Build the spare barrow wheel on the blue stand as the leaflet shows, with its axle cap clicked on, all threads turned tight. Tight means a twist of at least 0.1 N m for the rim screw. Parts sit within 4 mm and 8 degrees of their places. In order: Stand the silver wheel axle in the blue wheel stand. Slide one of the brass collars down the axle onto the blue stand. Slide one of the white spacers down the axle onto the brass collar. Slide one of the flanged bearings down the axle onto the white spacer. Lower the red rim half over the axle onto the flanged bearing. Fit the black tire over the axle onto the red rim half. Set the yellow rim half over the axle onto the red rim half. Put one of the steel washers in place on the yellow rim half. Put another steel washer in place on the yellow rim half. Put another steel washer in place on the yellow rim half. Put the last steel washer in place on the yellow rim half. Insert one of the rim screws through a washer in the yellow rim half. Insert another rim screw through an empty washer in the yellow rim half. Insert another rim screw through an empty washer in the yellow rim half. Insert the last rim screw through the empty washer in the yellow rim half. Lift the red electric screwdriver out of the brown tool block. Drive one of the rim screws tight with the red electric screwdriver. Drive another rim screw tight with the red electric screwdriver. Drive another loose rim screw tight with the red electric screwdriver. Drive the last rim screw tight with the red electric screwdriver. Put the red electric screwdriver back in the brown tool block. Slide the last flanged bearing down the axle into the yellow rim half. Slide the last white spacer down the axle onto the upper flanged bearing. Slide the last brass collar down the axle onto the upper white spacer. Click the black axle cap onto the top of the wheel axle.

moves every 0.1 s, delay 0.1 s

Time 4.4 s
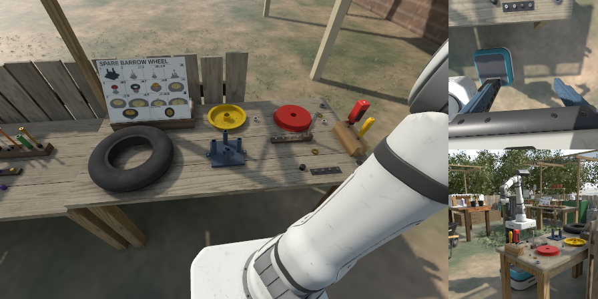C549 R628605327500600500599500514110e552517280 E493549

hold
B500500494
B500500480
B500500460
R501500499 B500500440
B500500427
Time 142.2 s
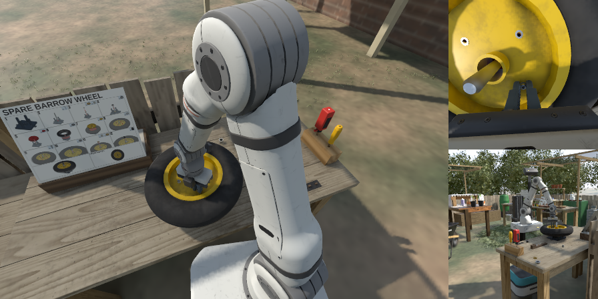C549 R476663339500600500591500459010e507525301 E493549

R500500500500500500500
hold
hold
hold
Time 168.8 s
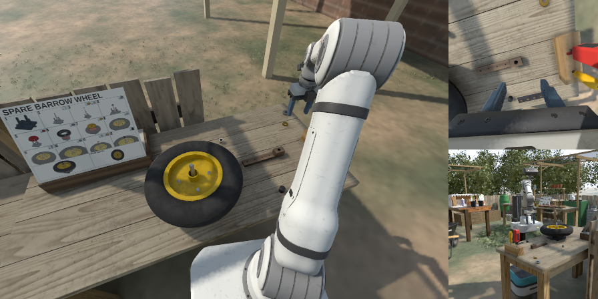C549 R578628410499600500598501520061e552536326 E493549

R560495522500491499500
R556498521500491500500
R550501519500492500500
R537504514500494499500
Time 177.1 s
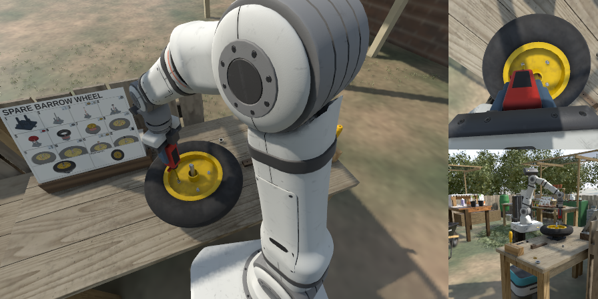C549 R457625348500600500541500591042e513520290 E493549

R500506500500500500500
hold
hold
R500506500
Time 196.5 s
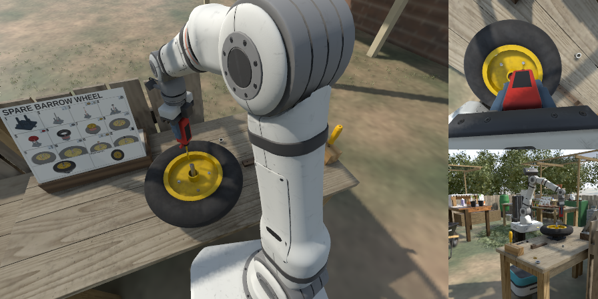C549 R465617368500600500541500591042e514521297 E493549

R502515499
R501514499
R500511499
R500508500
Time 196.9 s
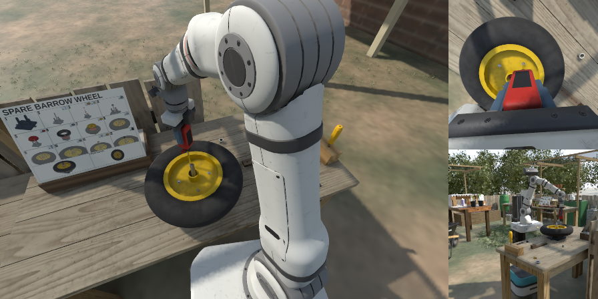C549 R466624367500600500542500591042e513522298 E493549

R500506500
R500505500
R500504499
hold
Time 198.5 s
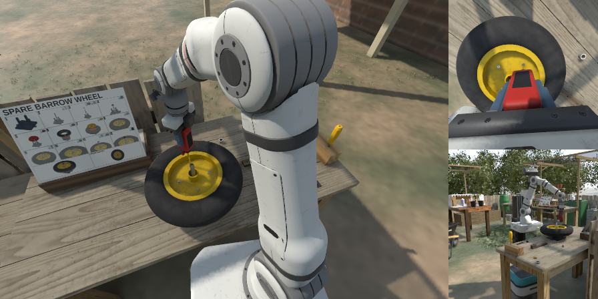C549 R465626368500600501541499591042e512523300 E493549

hold
R500505500
hold
R500505499
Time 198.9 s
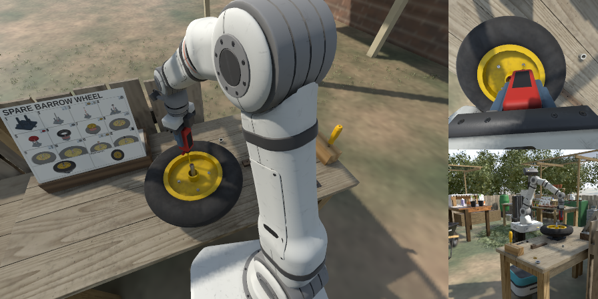C549 R465627368500600500541500591042e512523300 E493549

hold
R500506499
hold
hold
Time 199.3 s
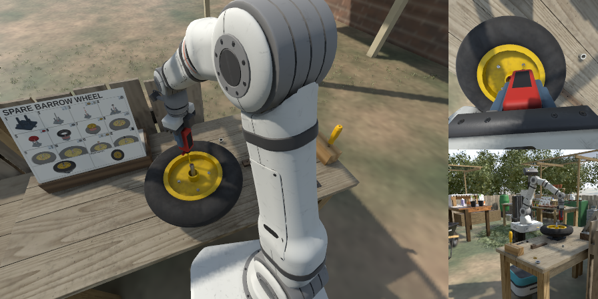C549 R465627368500600501541499591042e512523300 E493549

hold
hold
hold
R500506500
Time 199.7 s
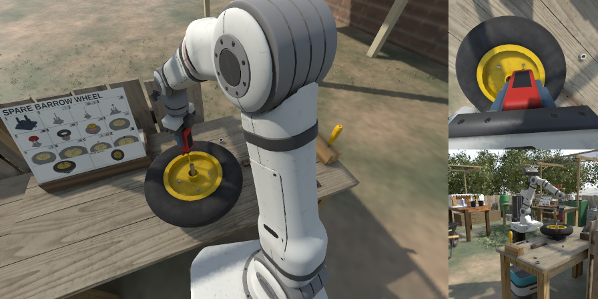C549 R465627367500600501541499591042e512523300 E493549

hold
hold
hold
hold
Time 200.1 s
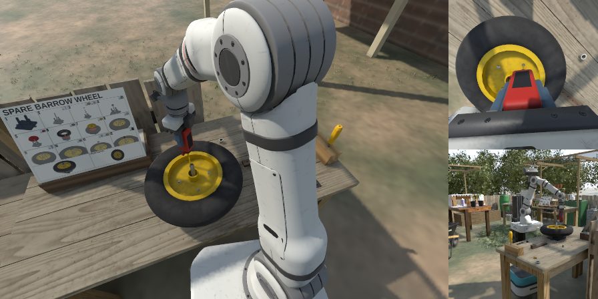C549 R465627368500600501541499591042e512523300 E493549

hold
hold
hold
hold
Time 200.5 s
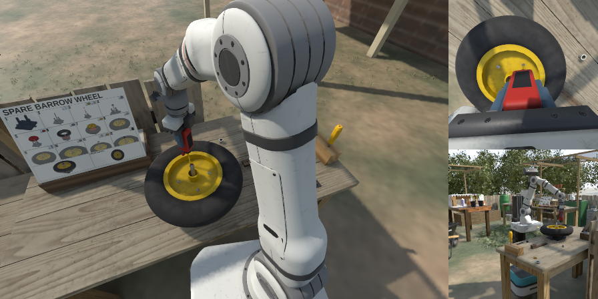C549 R465627368500600501541499591042e512523300 E493549

hold
hold
hold
hold
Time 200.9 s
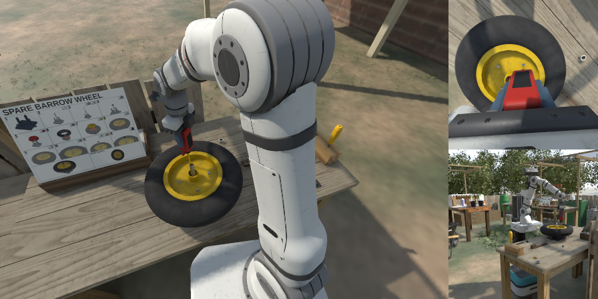C549 R465627368501600501539499592042e512523300 E493549

hold
hold
hold
hold
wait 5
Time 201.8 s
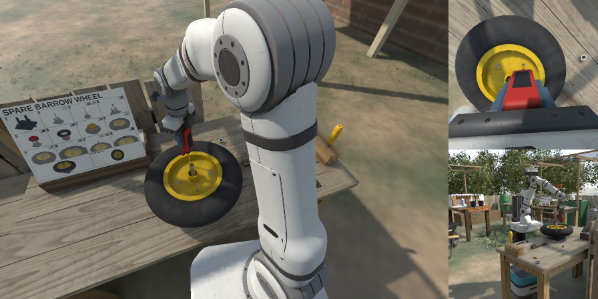C549 R465627368500600501540499591042e512523300 E493549

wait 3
R500500500
R501494500
R501488499
R502482499
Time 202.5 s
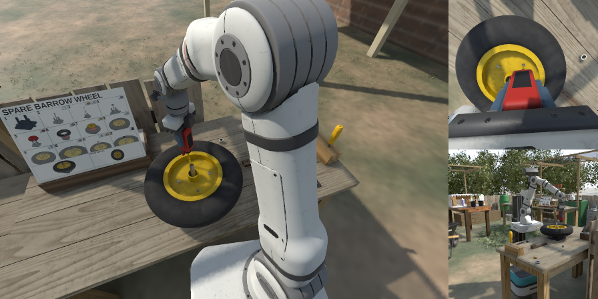C549 R466627367500600500541500591042e513523299 E493549

R505473501
R512468504500503500500
R527467510501506500500
R542471514501507499500
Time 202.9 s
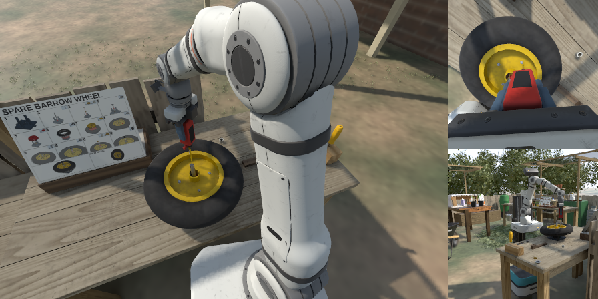C549 R469617369499600500543501590042e515521297 E493549

R551484519500507500500
R555492521499507500500
R558496521500508499500
R558499521500508499500
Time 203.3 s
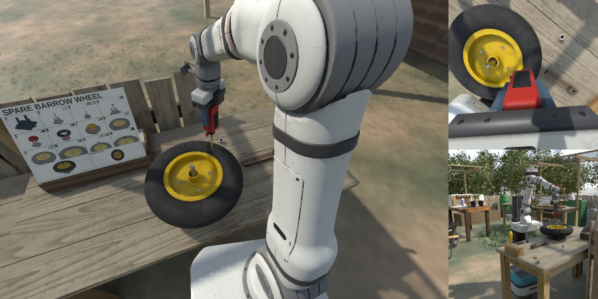C549 R491611377499600500552501585042e523519295 E493549

R557501521500508499500
R557503522500508499500
R557504521500508500500
R557505521500508500500
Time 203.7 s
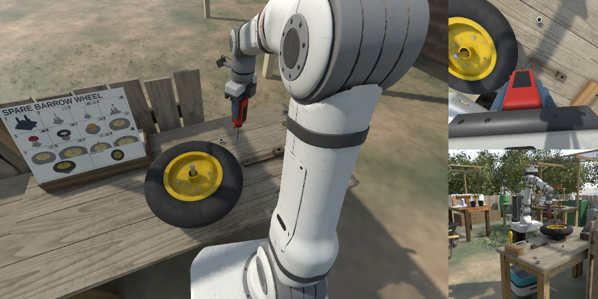C549 R516611387499600500563500578042e529520299 E493549

R558506521500508499500
R558508522500508499500
R557508522500508500500
R557508521500507500500
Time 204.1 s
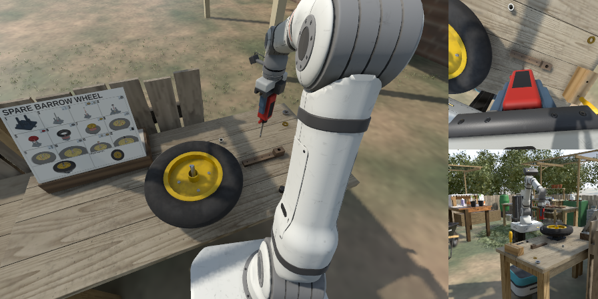C549 R541614397499600500572501570042e535523307 E493549

R557508521500507499500
R557508522500508499500
R557509522500508500500
R557509522500508500500
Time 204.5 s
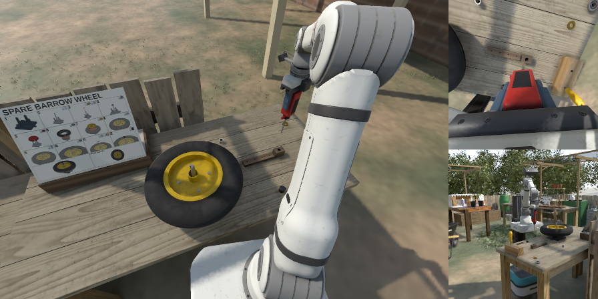C549 R566617406499600500579501561042e545529318 E493549

R557509521501508499500
R556510521501508499500
R556510522500508500500
R556511522500508500500
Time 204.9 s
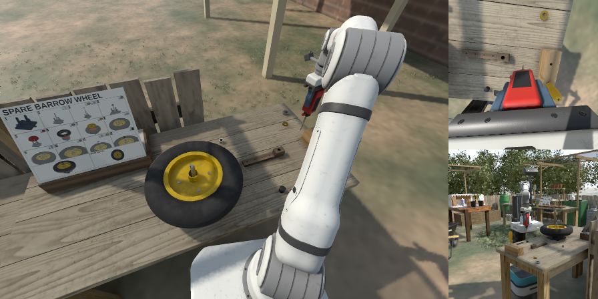C549 R591622416500600500586500551042e556539329 E493549

R551513519500507500500
R542512515500506500500
R529511511501504499500
R518509507501502499500
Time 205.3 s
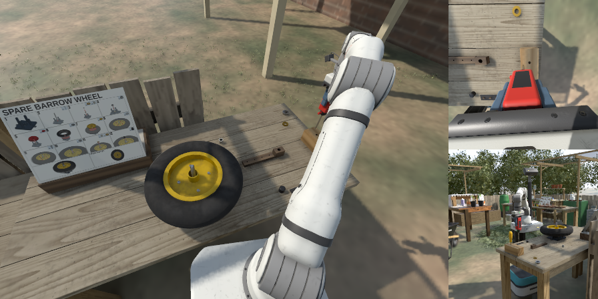C549 R611627424499600500591501542042e569555340 E493549

R508504503
R502500501500501500500
R500498500
hold
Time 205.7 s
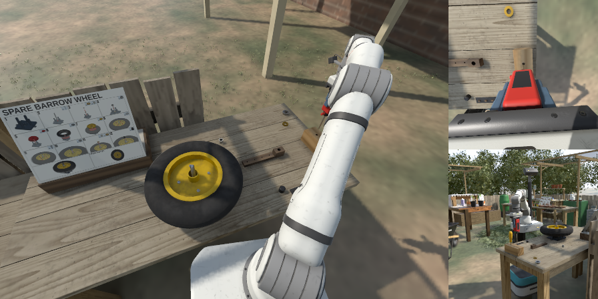C549 R614629425500600500591500540042e572559342 E493549

hold
hold
R501505498
R502511497
R502515497
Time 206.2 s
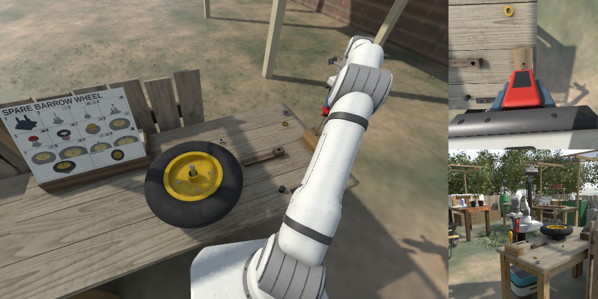C549 R615631425500600500591500540042e572559342 E493549

R501515498
R500513499
R500510500
R500509500
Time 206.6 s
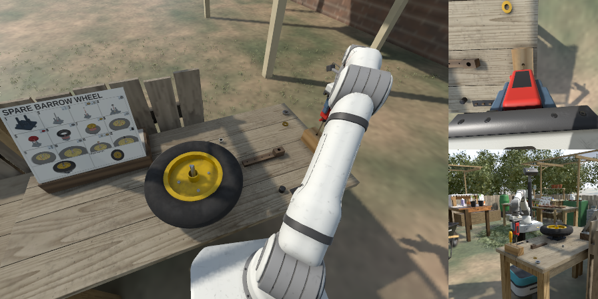C549 R615638424500600500591500540042e573560342 E493549

R499511499
R499516499
R500519500
R500520500
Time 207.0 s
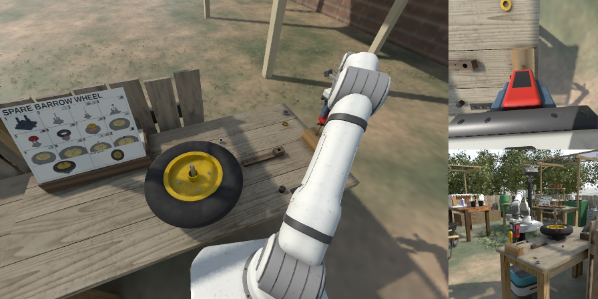C549 R615644424500600500592500540042e573561343 E493549

R500519500
R500515500
R500509500
R500503500
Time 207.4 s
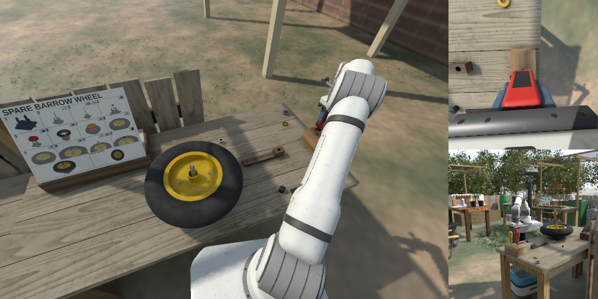C549 R615652424500600500592500540042e574564345 E493549

hold
hold
R500499500500500500520
hold
R500499499
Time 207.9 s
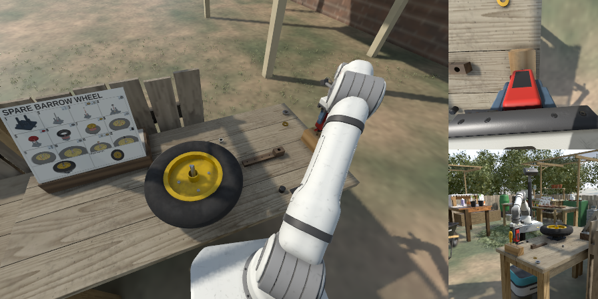C549 R615653424500600500592500540042e574565345 E493549

hold
hold
hold
R500499500
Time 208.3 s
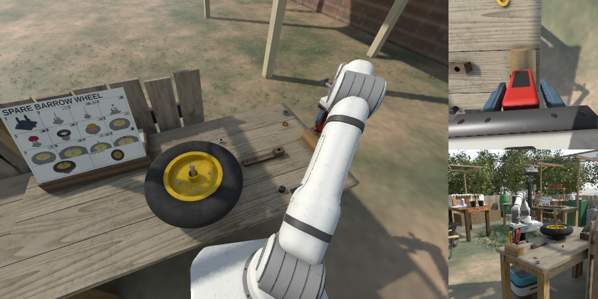C549 R615653424500600500592500540062e574565345 E493549

R500493500
R500485500
R500474500
R500465499
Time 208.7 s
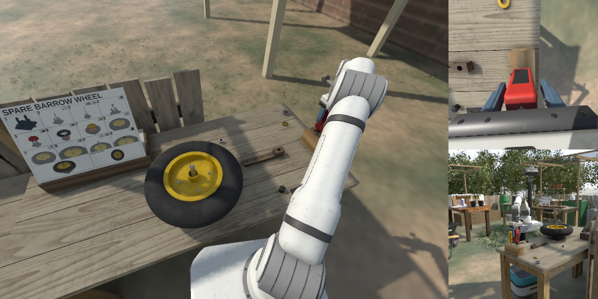C549 R615648424500600500592500540062e574564345 E493549

R500462499
R500462499
R499469500
R499478500
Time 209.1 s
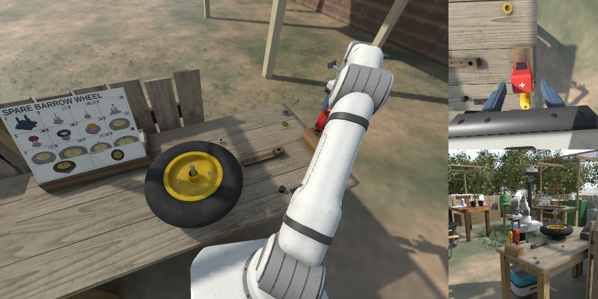C549 R615632424500600500591500540062e573559342 E493549

R500488500
hold
hold
hold
B499500497
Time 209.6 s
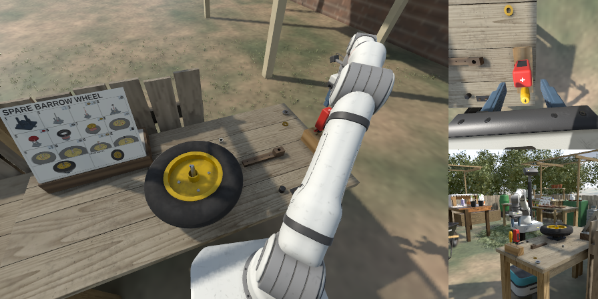C549 R615628424500600500591500540062e572559342 E493549

B496500489
B491500475
R501499498 B486500459
R502499498 B481499445
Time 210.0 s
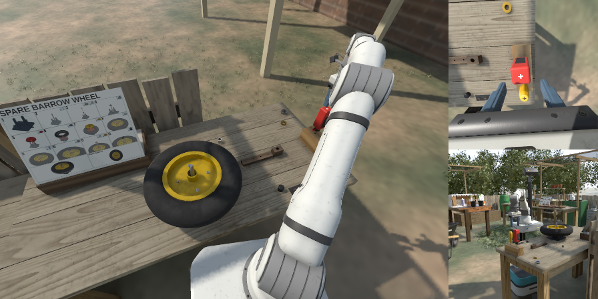C549 R615628424500600500591500540062e572559341 E493549

R502500499 B477499430
B474499415
R502499498 B472498403
B471498392
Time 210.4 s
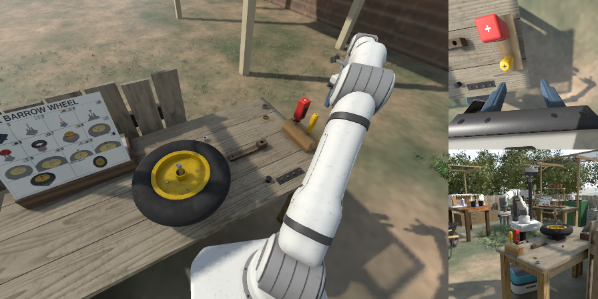C549 R616628424500600500591500540062e572559342 E493549

B471498380
R502500499 B472497373
B473497371
B475496372
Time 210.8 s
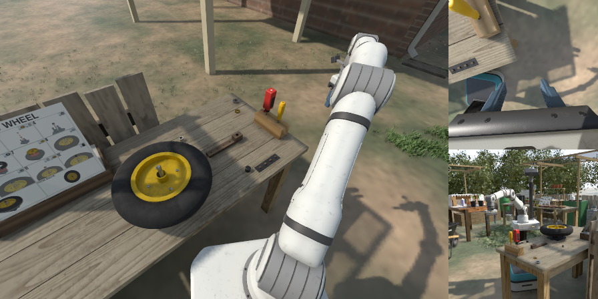C549 R616628424500600500591500540062e573559342 E493549

B478495377
B482494387
B486493399
R499500501 B490493417
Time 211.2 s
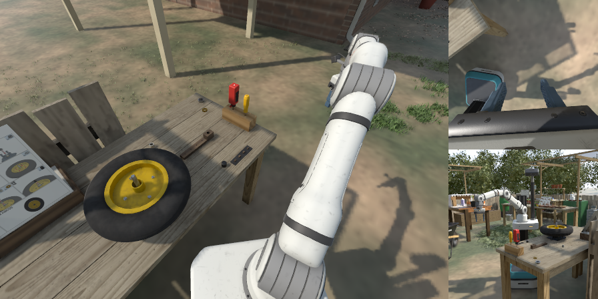C549 R616628424500600500591500540062e573559342 E493549

R497499501 B495491436
R499501502 B500490458
R498502502 B504491476
R498500501 B509490491
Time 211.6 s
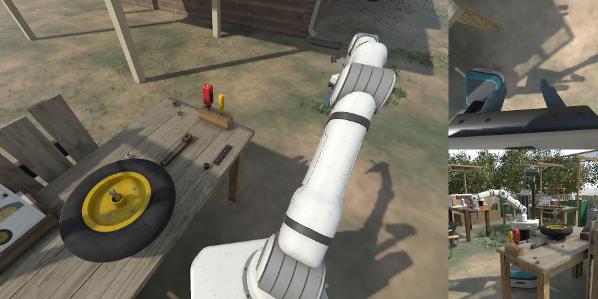C549 R616628424500600500591500540062e572559342 E493549

R497500501 B514490501
B519490510
B524490518
B529491522
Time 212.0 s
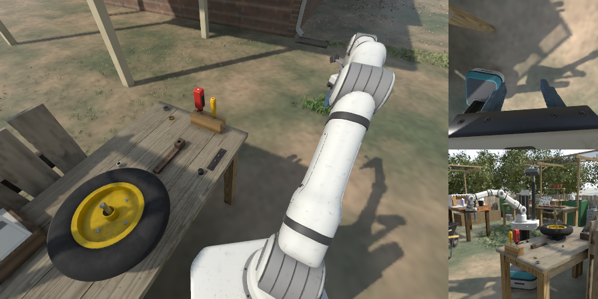C549 R615628424500600500591500540062e572558342 E493549

B533491524
R500501501 B537492527
B541493530
B544494533
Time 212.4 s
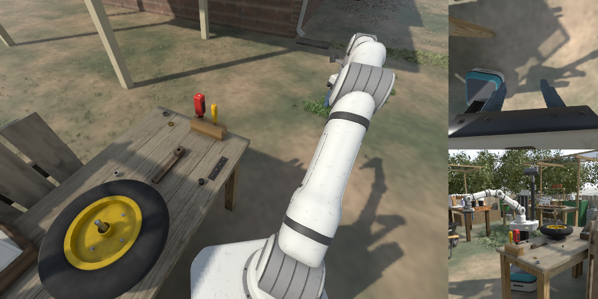C549 R615628424500600500591500540062e572559342 E493549

B546496536
R500499500 B548497538
B548499538
B548500537
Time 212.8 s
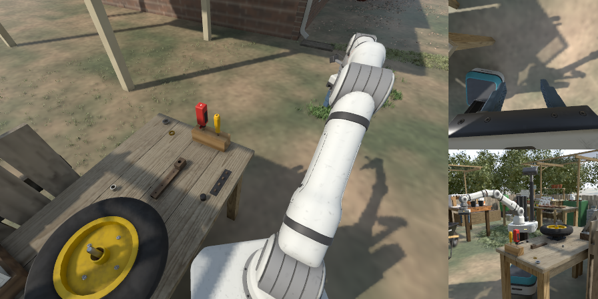C549 R615628424500600500591500540062e572559342 E493549

B548501536
B547503533
B545504531
B542505526
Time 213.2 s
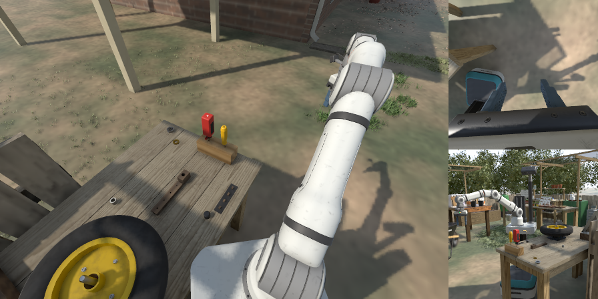C549 R615628424500600500591500540062e572559342 E493549

B538506520
B534506514
R501500499 B529507507
B524508501
